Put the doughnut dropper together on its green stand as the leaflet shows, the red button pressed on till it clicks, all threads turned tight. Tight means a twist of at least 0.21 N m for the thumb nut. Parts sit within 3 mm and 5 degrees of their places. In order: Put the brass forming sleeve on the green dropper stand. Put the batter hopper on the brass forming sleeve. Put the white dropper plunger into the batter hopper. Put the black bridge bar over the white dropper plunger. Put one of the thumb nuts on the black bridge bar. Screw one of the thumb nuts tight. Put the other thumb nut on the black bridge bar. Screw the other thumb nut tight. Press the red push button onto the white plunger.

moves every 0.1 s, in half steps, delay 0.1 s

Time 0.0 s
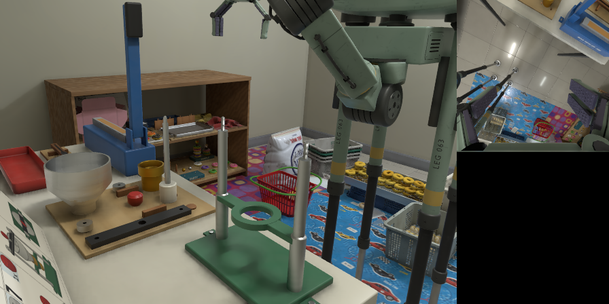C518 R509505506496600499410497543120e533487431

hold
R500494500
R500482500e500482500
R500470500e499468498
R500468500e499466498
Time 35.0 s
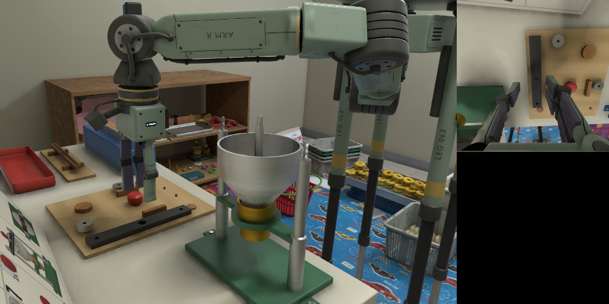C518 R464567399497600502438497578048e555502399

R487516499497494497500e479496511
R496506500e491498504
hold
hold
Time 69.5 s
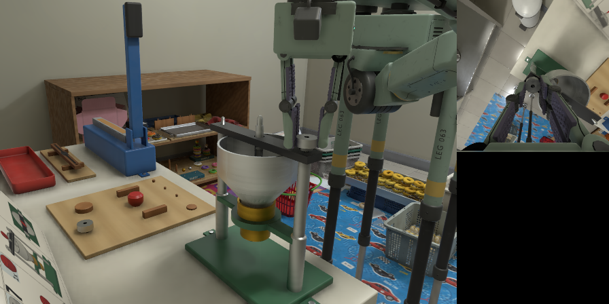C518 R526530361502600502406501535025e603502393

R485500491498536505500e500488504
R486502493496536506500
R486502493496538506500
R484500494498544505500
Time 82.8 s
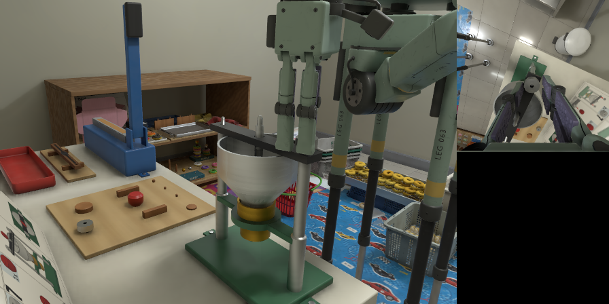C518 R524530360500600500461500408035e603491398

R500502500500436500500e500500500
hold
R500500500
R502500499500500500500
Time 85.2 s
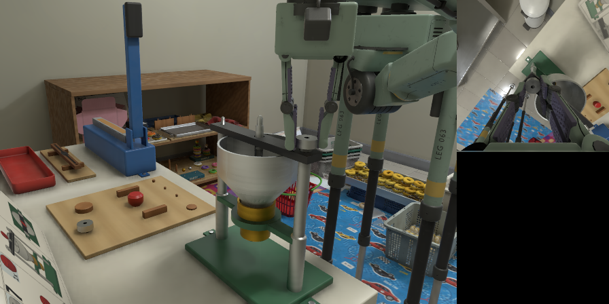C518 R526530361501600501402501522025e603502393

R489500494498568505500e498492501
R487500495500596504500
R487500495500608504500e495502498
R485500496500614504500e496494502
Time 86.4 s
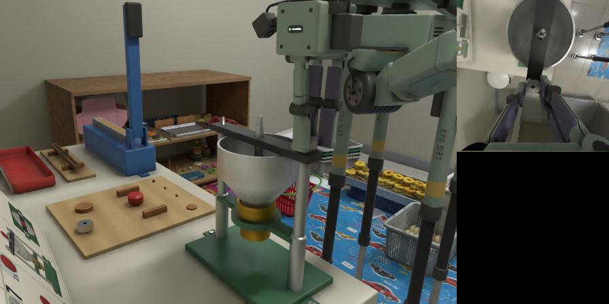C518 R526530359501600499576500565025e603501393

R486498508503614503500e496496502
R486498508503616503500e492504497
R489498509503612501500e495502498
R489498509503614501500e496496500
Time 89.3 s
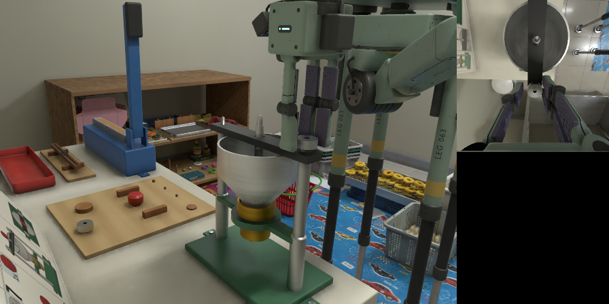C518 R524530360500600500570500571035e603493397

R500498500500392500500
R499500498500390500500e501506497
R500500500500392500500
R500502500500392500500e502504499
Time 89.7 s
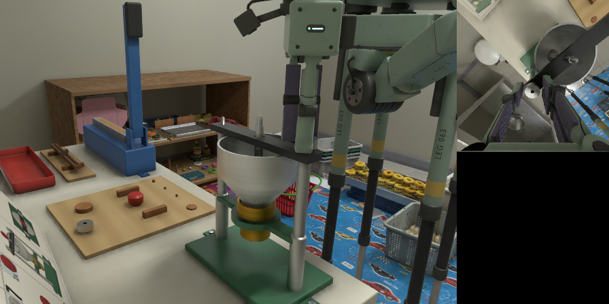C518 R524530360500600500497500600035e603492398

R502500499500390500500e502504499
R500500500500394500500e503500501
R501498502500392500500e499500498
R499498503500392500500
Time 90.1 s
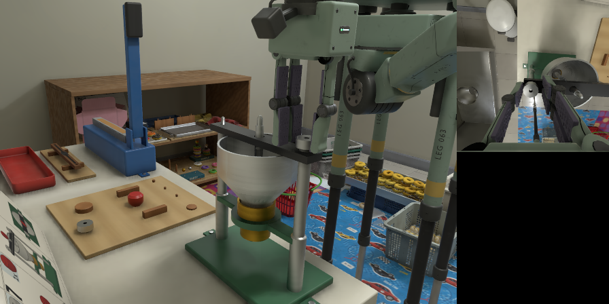C518 R525530360500600500426499568035e604492398

R499500503500390500500e499502498
R499500503500392500500
R496500502500392500500e499504498
R496500502500390500500e497504497
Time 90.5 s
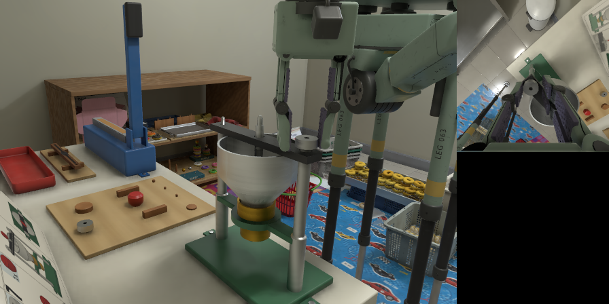C518 R525530360500600500400500494035e604491398

R498500501500392500500e498500501
R498500501500390500500e499502498
R500500500500390500500
R500500500500392500500
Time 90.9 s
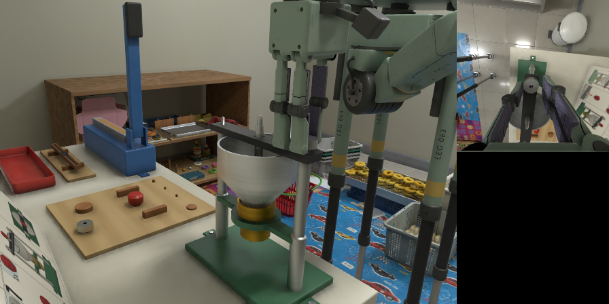C518 R524530360500600500435500424035e603492398

R500500500500396500500
R500500500501434502500
hold
hold
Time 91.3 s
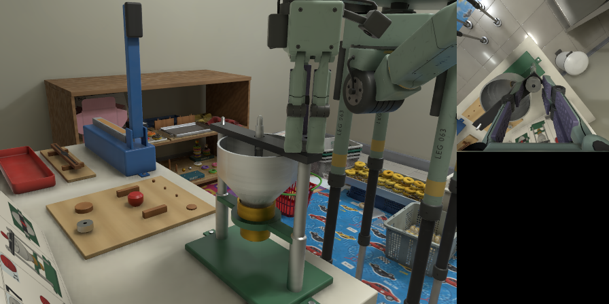C518 R524530360500600500497500400035e603487400

hold
R500500500499528498477
R500500500500558500500
R500500500500586500500e502528486
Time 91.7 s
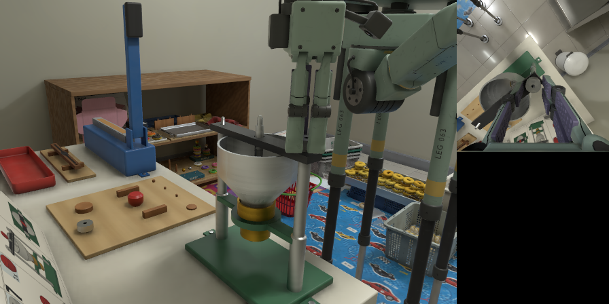C518 R525530360500600500491500400034e603488400

R500500500500602500500
R499500498500610500500
R498500496498612501500
R498500495498614501500
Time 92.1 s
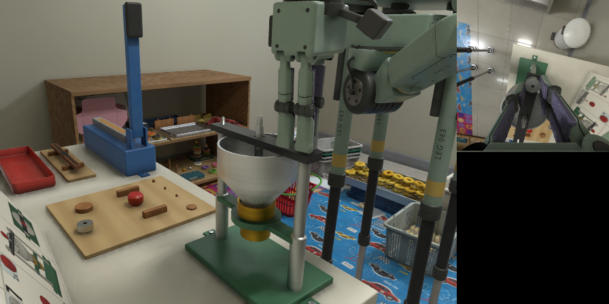C518 R525530361500600501429501429025e604494397

R495500493499608503500
R494500492499584503500
R499502498500500500500
hold
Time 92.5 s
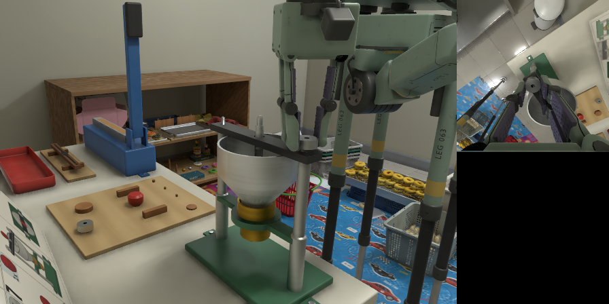C518 R526530361501600501400501496025e603498394

hold
hold
hold
R497502499500502500500
R497502499500512500500
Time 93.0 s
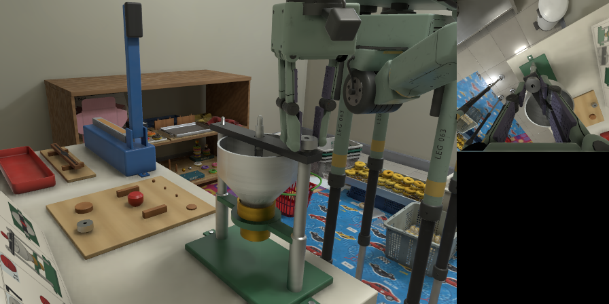C518 R526530361501600501402501483025e604497395

R497502499500522500500
R497502499500528500500
R497502499500530500500
R497502497500530500500
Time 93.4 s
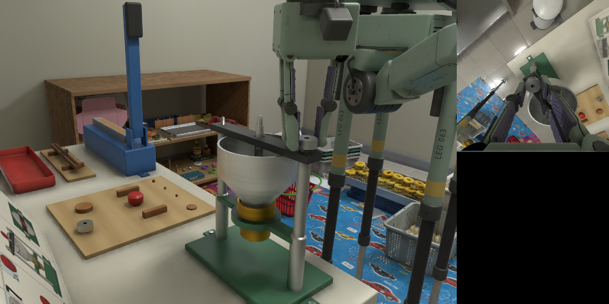C518 R526530361501600501400501496025e604498395

R497502497500528500500
R495502498500528500500
R495502498500530500500
R495502498501530502500
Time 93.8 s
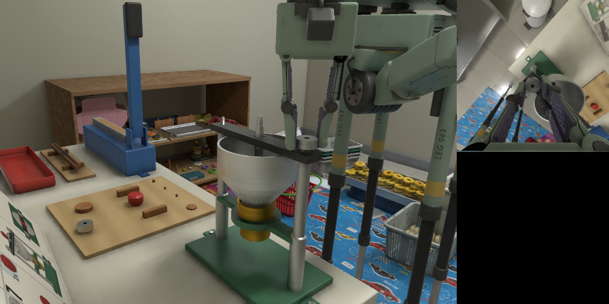C518 R526530361501600501401501517025e603499394

R495502498499530503500
R493502499499530503500
R493502499499530503500
R493502499501530502500
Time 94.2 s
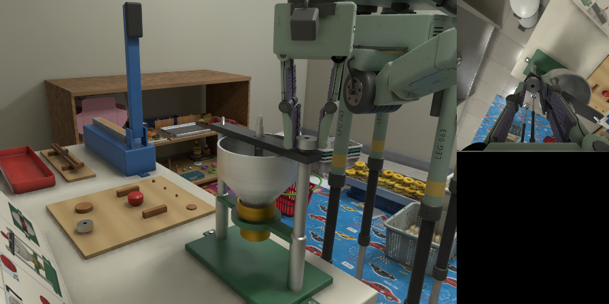C518 R526530361502600501407501538025e603500393

R491502500501530502500
R491502500499530503500
R491502500499530503500e500498500
R491502500499530503500e502488505
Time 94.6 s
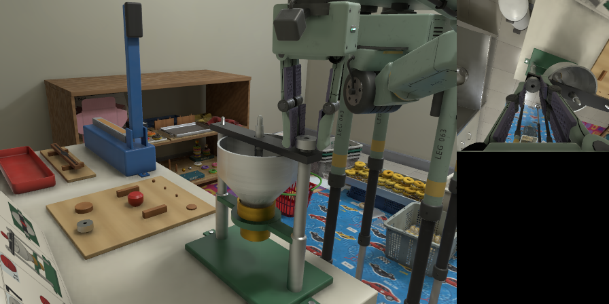C518 R527530361502600501418501557025e603502393

R489502500501530502500e500490504
R489502500502530504500
R489502500502530504500
R487502501500530504500
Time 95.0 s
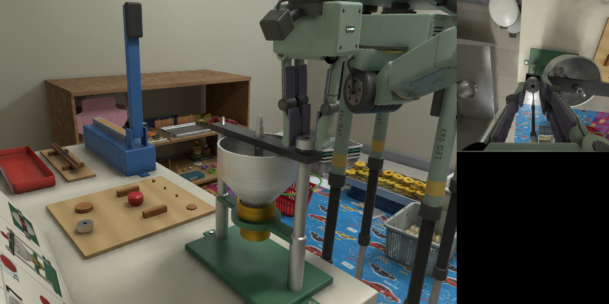C518 R527530361502600501432501573025e603500394

R488502503500530504500
R488502503502532504500
R488502503502532504500
R486502504502530504500
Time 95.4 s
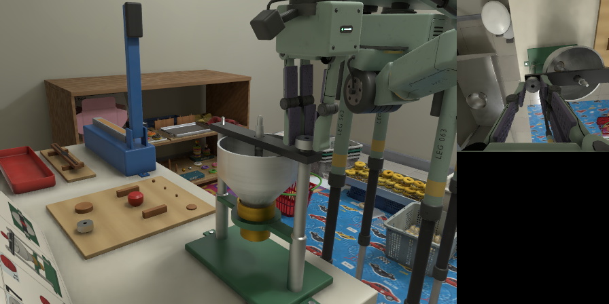C518 R527530361502600501449500586025e603501393

R486502504502528504500
R486502504502520504500
hold
hold
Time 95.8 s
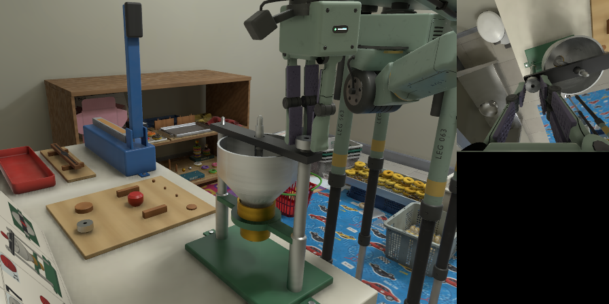C518 R527530360503600501465500594025e603502393

R498502501500500500500
hold
hold
hold
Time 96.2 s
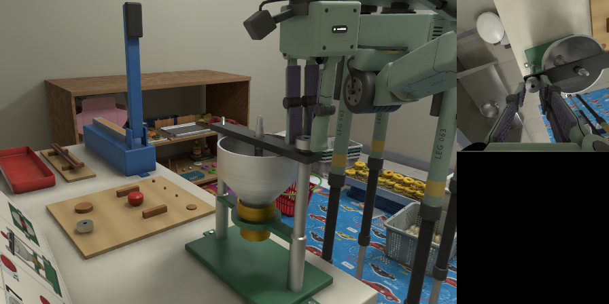C518 R527530360503600500465500594025e603502393

R500500500
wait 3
R498500501501492502510
R495502502500456504500
R489502505499418503500
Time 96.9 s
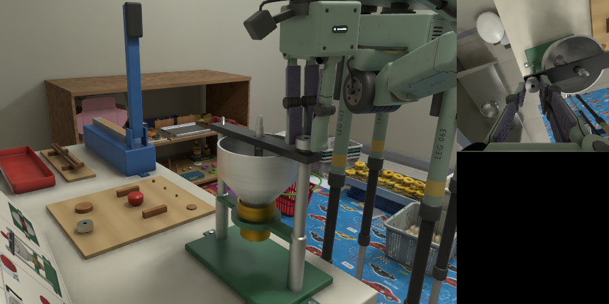C518 R527530360502600501464500593027e603502393

R491500504500396500500
R496500502499394498500
R500500500497392499500
R502498499497394499500
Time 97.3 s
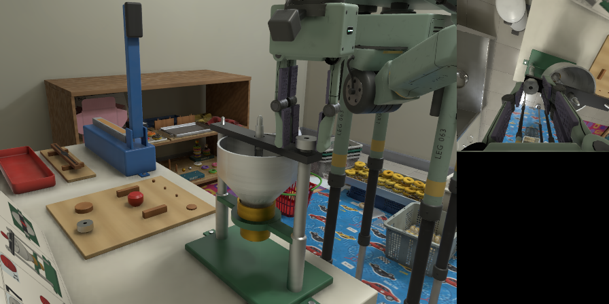C518 R525530361501600501413500549035e603498394

R500500500500394500500
R500500500500394500500
R500500500499394498500e502482510
R500500500497394499500e500498500
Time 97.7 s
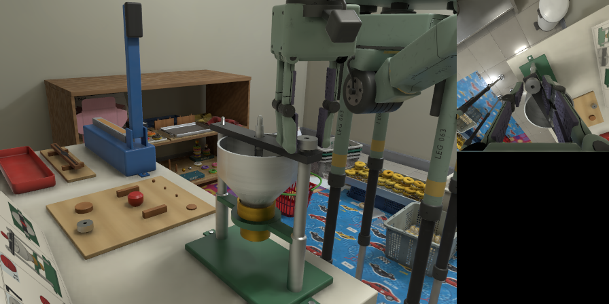C518 R526530361501600501404501472035e604492397

R500500500497392499500
R500500500500394500500e499504498
R500498500500394500500e500502500
R500502500499398498500
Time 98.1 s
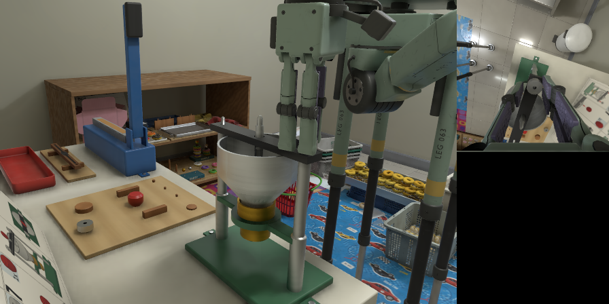C518 R526530361501600501452501412035e604491398

R500500500499436498500
R501498502500478500500
hold
R500500500
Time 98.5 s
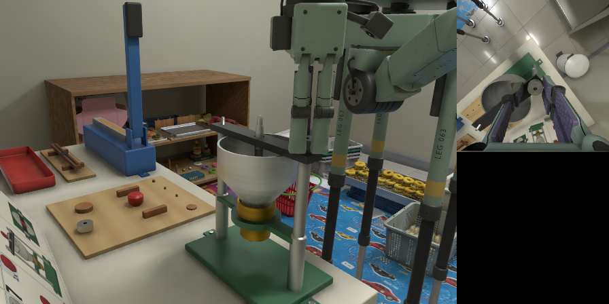C518 R526530361501600501498501400035e604490399

hold
hold
R498500501
hold
R498500501
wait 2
R498500501500528500477
R498500501500558500500
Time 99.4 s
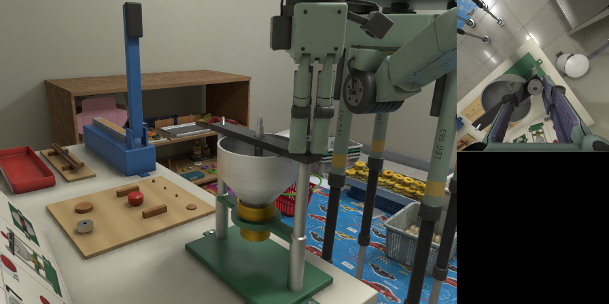C518 R526530361501600501497501400035e604490399

R498500501501586502500
R498500505503604501500
R497500508503614501500e496534482
R497500508503614501500
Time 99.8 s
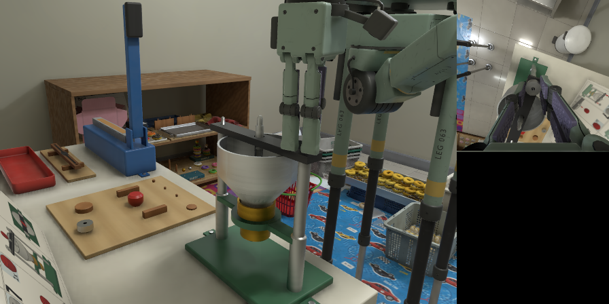C518 R526530360501600500437501422026e604493397

R497500508504616500500
R497500508504614500500
R497500508504614500500
R497500508504614500500e495512493
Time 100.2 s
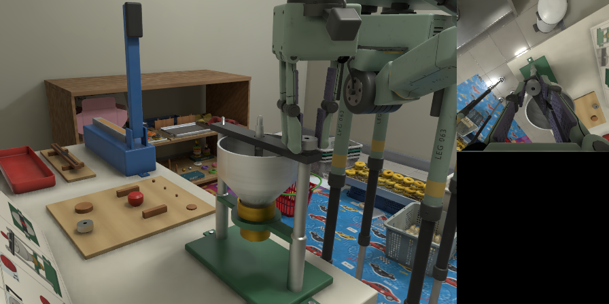C518 R526530360501600499400501495026e604499394

R495500509504614500500e495500498
R495500509504614500500
R495500509504614500500e496498500
R495500509504614500500e496498500
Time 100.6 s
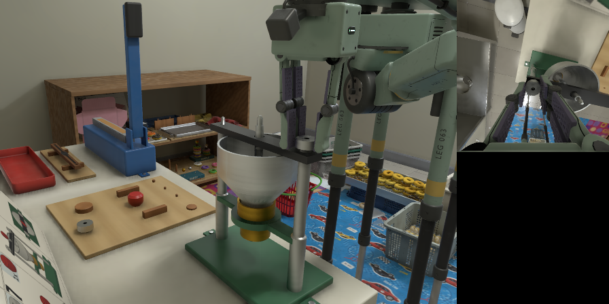C518 R526530360501600500429501570025e603501393

R495500509504612500500e496510495
R495500509504612500500e498500501
R495500509505616502500e501498502
R496500511505616502500
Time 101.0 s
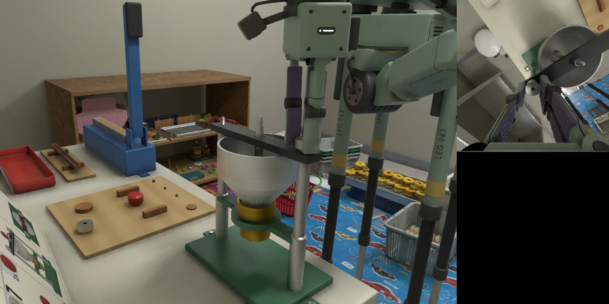C518 R526530360501600500502500600025e603501393

R496500511504616500500e499502498
R496500511504614500500e498498501
R496500511504616500500e497504499
R498498510504616500500e498498501
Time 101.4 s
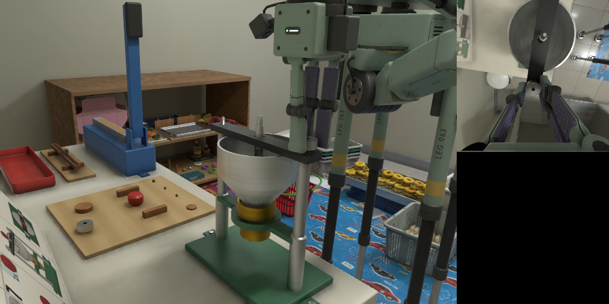C518 R526530360501600500575500566025e603501393

R498498510504614500500e499502498
R497498508504614500500e497506497
R497498508504618500500e498498501
R497498508504614500500
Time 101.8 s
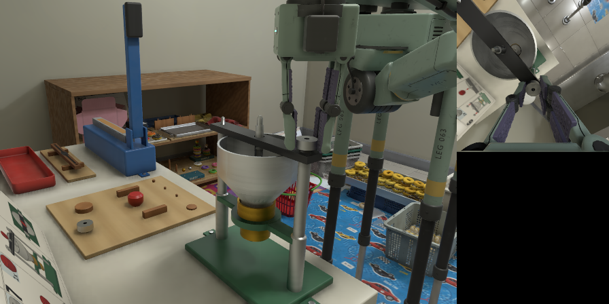C518 R526530360501600500599499488025e603501393

R497498508504612500500
R497498508504606500500
R497498508503570501500
R494498507503528501500
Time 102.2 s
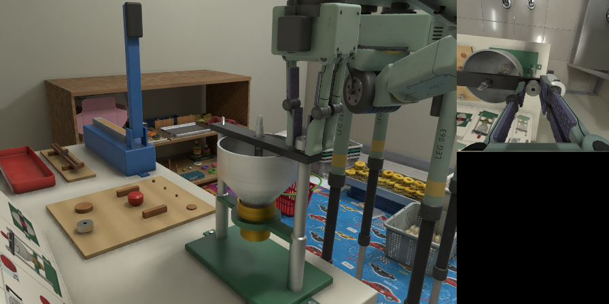C518 R526531360501600500564499423025e603504392

hold
hold
R500500500500500500500
hold
hold
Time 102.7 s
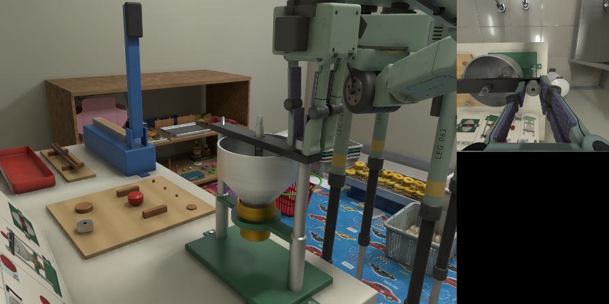C518 R526531360501600500560499420025e602504392

hold
R496498506503458501510e506468513
R492498508503412501500
R495498509500394500500
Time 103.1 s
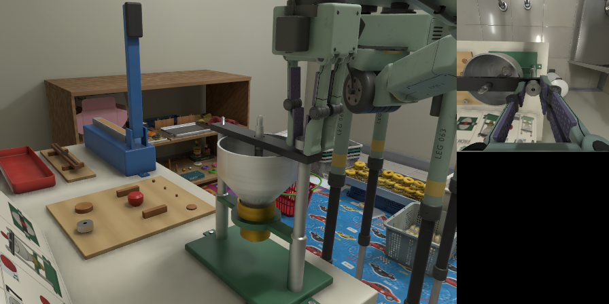C518 R526531360501600501569500428027e603502393

R499500503499390498500
R501500502499392498500
R500500500499392498500
R500500500497390499500
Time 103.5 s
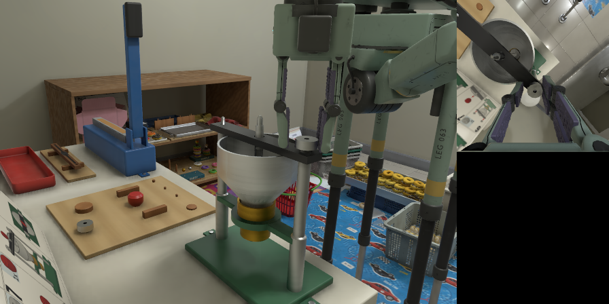C518 R525530361501600501600499498035e603496395

R502500499497390499500
R500500500500392500500e502484510
R500500500500392500500e501496502
R500500500497392499500e500508496
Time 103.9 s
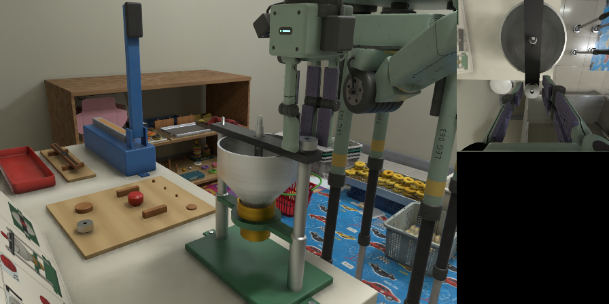C518 R525530361501600501571499571035e604492398

R500500500497392499500
R500500500499390498500e499504498
R503498501499390498500
R501498502500394500500e502502499
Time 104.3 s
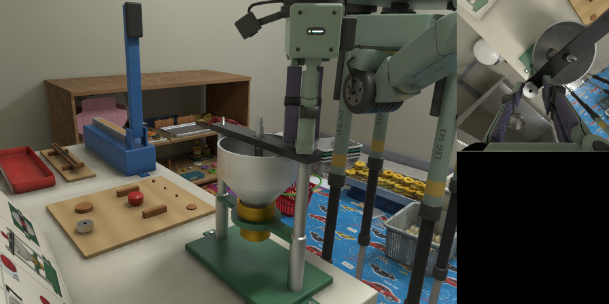C518 R525530361501600501498499600036e604492397

R499498503500392500500e502504499
R499500503499392498500e498498501
R499500503499392498500e500500500
R499500503497390499500
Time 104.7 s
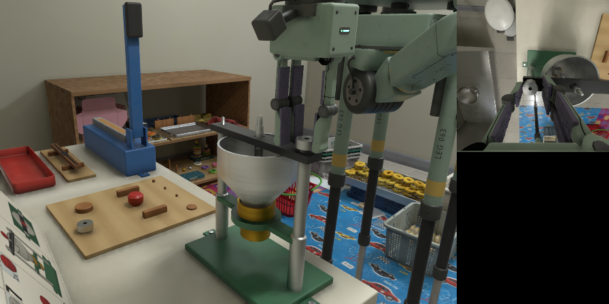C518 R525530361501600501428500569035e604492398

R500500500499390498500e499504498
R500500500499390498500
R500502500500390500500e501504497
R500498500497392499500e502502499
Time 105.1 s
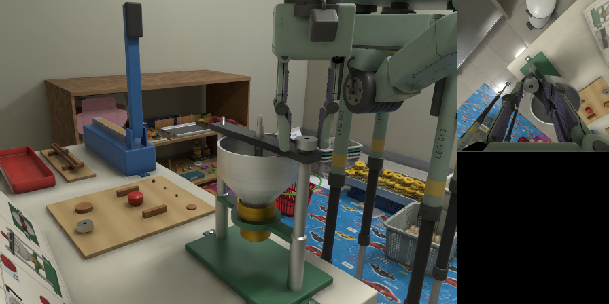C518 R525530361501600501400501495035e604491398

R502500499499390498500e500508496
R500500500499392498500e499504498
R500500500499392498500
R498500501497392499500
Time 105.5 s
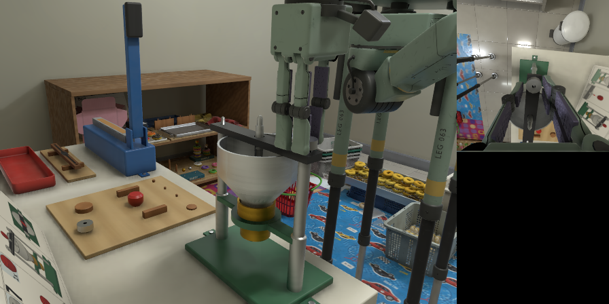C518 R525530361501600501434502425035e604492397

R500500500497396499500e502494504
R500500500500434500500
hold
R501500502500496500500
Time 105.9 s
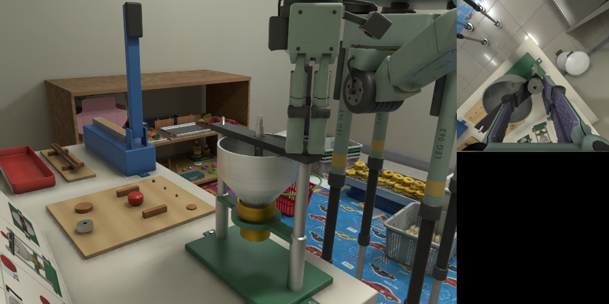C518 R525530361501600501495501400035e604490398

hold
hold
R501500502500528500476
R501500502503560501500e499522487
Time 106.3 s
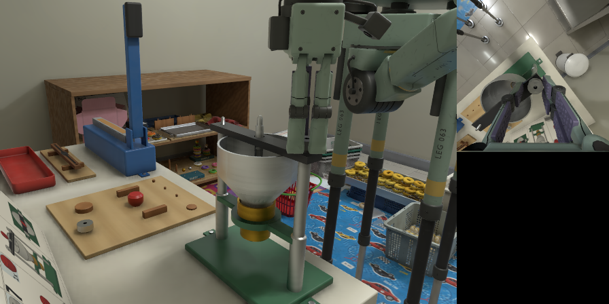C518 R525530361501600501497501400035e604490398

R498500501503586501500
R497500503503604501500
R497500508503612501500
R497500508503616501500
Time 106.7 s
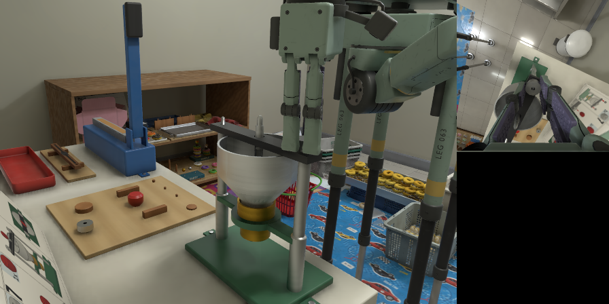C518 R526530360501600500444501417026e604495396

R494500507503616501500
R494500507503614501500
R494500507504614500500
R494500507504610500500e495506498
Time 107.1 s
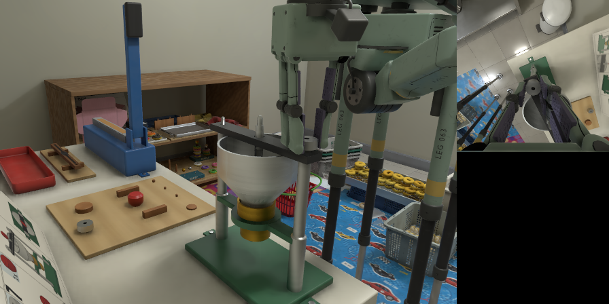C518 R526530360501600500401501485025e604500394

R492500508504584500500e499498503
R492500508503556501500
R492500508503544501500
R492500508503540501500
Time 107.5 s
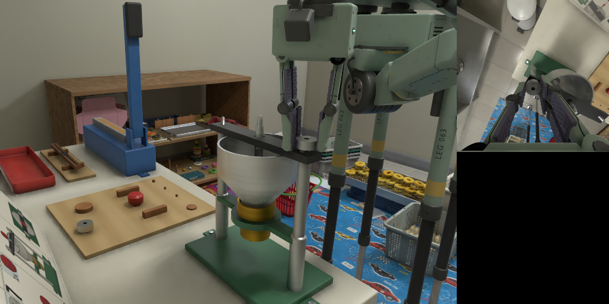C518 R526530360501600500410501544025e603500393

R493500510503540501500
R493498510503546501500
R493498510503570503500e498494501
R493498510505598502500e498496501
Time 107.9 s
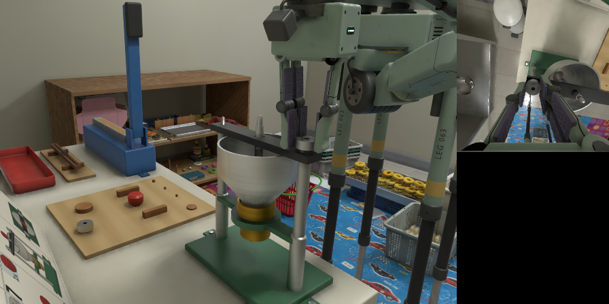C518 R526530360501600500427501568025e603502393

R491498510505614502500e496496502
R491498510505616502500e498498501
R491498510505614502500e497508497
R491498510505614502500e495502498
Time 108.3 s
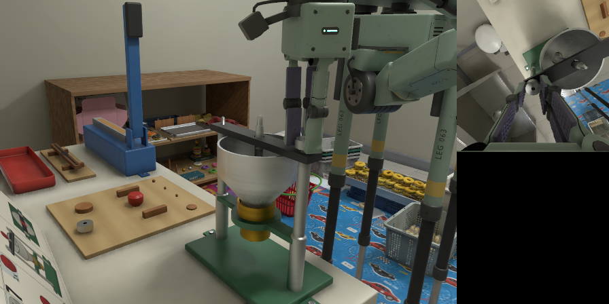C518 R526530360501600500494500600025e603500393

R492498512505618502500e498500501
R494498511505610502500e497506497
R494498511504586500500e496510495
R494498511504558500500e498498501
